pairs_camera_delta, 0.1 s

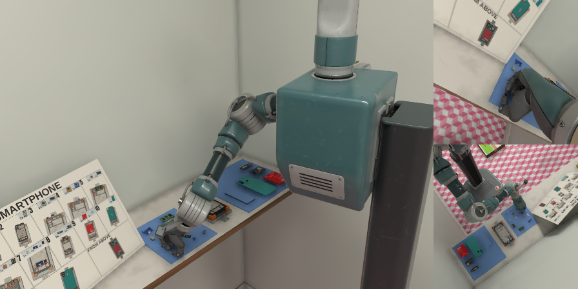R -131 321 1178, 6 90 42, -70 -26 66, 6, tips 17 32 106, 18 62 108, 6 44 74, -10 40 67, -22 39 60. Base. Camera 1630, -5 -91 -41

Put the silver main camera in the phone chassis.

grip=-6 thumb thumb_x=+0 thumb_y=+5 thumb_z=+0 index index_x=+0 index_y=-5 index_z=+0 middle middle_x=+0 middle_y=+0 middle_z=+0 ring ring_x=+0 ring_y=+0 ring_z=+0 little little_x=+1 little_y=+1 little_z=+0 | base forward=+0 left=+0 turn_left=+0.0
